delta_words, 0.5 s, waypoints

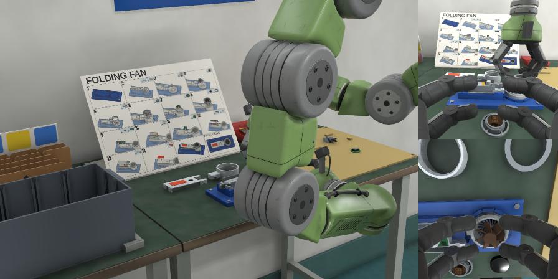R 132 491 1314, 0 100 0, 84 0 54, 23, tips 18 -20 131, 18 19 131, -18 20 131, -18 -19 130. L 153 448 1141, -54 0 84, 84 0 54, 25, tips 18 22 130, 18 -19 131, -18 -19 131, -18 19 130. Base. Camera 1327, -1 31 95, 100 3 0

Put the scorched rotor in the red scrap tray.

R left 2 down 12 near 1 ccw 11 close 8t500502499i500497499m500498499r500502499 L right 0 close 3t500497501i500500500m500499500r500501500 B500500500
